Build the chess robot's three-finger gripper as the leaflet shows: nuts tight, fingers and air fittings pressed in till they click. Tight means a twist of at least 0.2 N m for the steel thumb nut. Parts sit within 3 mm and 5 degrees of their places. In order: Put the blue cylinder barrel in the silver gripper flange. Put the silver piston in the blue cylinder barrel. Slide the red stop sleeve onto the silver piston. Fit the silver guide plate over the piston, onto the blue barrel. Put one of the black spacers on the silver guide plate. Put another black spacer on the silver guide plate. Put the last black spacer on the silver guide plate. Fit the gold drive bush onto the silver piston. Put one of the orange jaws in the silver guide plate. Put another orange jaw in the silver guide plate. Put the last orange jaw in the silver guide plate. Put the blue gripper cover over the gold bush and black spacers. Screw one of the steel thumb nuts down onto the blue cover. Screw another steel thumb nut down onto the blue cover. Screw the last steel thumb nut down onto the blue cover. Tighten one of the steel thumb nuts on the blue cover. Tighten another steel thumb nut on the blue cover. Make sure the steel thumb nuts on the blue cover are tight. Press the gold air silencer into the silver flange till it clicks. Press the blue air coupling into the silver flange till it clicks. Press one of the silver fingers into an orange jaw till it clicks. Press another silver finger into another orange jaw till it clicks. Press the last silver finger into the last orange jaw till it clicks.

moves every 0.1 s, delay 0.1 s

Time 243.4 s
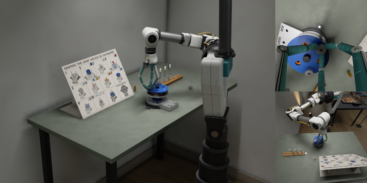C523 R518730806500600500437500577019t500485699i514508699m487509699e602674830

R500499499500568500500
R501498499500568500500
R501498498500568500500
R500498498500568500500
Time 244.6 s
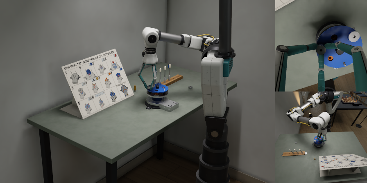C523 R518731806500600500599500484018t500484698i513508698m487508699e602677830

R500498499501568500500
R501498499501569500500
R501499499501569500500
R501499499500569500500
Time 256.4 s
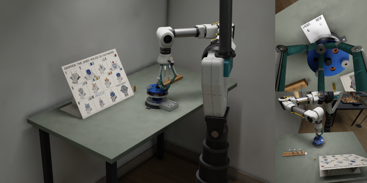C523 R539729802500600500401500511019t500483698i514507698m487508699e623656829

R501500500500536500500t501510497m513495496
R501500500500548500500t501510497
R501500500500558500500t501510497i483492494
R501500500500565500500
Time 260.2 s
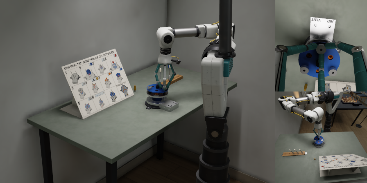C523 R539730802500600500411500455020t500483698i514508698m487509699e623655829

R500499499500452500500t500499500i501501500
R501499499500441499500t500498500i502501500m498502500
R501499499500436500500t500497500
R501499498500434500500t500498500i502500500m498501500
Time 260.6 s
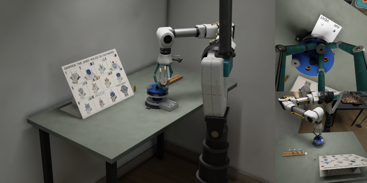C523 R539730802500600500442500419024t500481698i516510699m485510699e623656829

R501499498500433500500i502501500m497502500
R500499498500433500500t500498501i502501500m496501500
R500499499500433500500i502501501
R500498499500433500500t500498501i502501501
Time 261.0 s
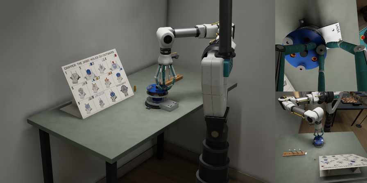C523 R539730802500600500517500401030t500479698i519511698m481512699e623655829

R501498499500433500500
R501498498500434500500
R501499498500434500500t500499500
R500499498500434500500
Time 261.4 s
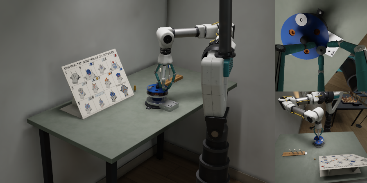C523 R539730802500600500582500442033t500477699i520511699m480512699e623656829

R500499499500433500500
R500499499500433500500
R501499499500433500500
R501499498500433500500
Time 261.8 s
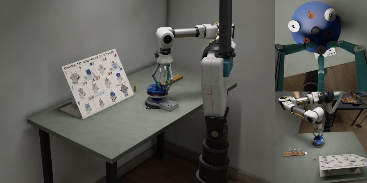C523 R539730802501600500598499517034t500476699i520511699m480512699e623656829

R500498498500433501500
R500498498500434500500
R500498499500434500500
R500499499500434500500
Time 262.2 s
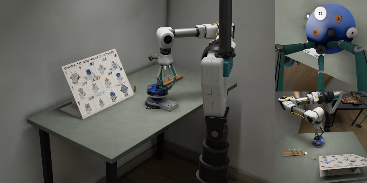C523 R539730802500600500557500582034t500476699i520511699m480512699e623655829

R500499499500433500500
R501499498500433500500
R501499498500433500500
R500499498500433500500
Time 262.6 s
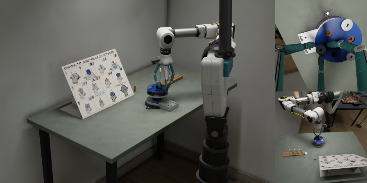C523 R539730802500600500482500598034t500476699i520511699m480512699e623655829

R500499499500433499500
R500498499500434499500
R500498499500434500500
R500498498500445500500
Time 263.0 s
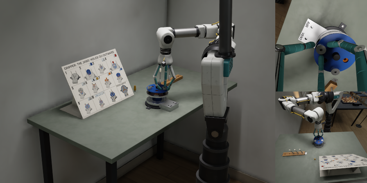C523 R539730802500600500417500556034t500476699i520511699m480512699e623656829

R501499498500466500500
R500499498
R500499499500496500500
hold
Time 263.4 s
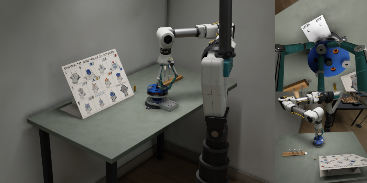C523 R539730802500600500401500511034t500476699i520511699m480512699e623655829

hold
R500499498500501500500t500502500i498499500m501499500
R500499498500502500500t500507500i493496500m506496500
R500499499500504500500t500503500i499500500m501500500
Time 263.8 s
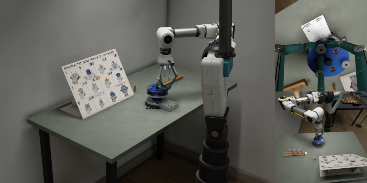C523 R539730802500600500401500510032t500478699i519511699m480511699e623655829

R501498499500506500500t500504499i494497498m506497498
R501498499500511500500t500501500i498499500m501500500
R501498498500517500500t500503501i497498501m502499501
R500499498500529500500i502501501m502499502
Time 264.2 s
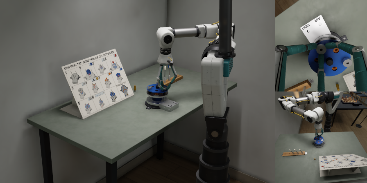C523 R539730802500600500402500519023t500482699i516509699m485509699e623655829

R500499499500540500500t500504501m503498501
R500499499500552500500t500502499i496498499m502499499
R500499498501561500500t500507497i490494497m506496497
R500499498501566500500t500510496i486493496m509494496
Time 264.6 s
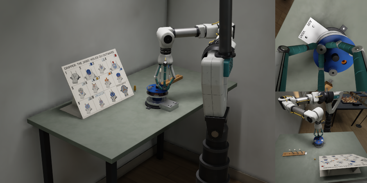C523 R539730802500600500422500563021t500483700i516508700m486509700e623655829

R500499498500568500500t500510496i486494495m511492495
R500498499500568500500t500511497i485493495m512491495
R500498499500568500500t500510497i486494495m511491495
R500498499501568500500t500512497i484493495m513490495
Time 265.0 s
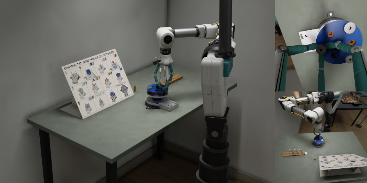C523 R539730802500600500491500600019t500484699i515508700m487508699e623655829

R500498499501568500500t500510497i487494496m510492496
R500498499501569500500m511492496
R500498499500569501500m510492496
R500498499500569501500i487494495m511492495
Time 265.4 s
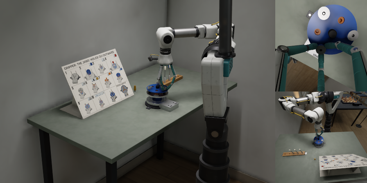C523 R539730802501600500566499575019t500484699i514508700m486508699e623656829

R500498499500568500500i488494496m511492496
R500498498500568500500
R500498499500568500500t500511497i487493495m513491495
R501498498501568500500t500509497i488493495m512492495
